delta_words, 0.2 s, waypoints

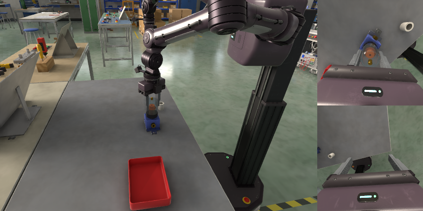R -53 276 1191, 0 100 0, -2 0 100, 110. L -21 432 733, 0 100 0, 76 0 65, 50. Camera 1400, 1 51 86, 100 -2 0

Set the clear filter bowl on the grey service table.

R right 1 tipaway 0 L right 1 up 3 ccw 27 close 8
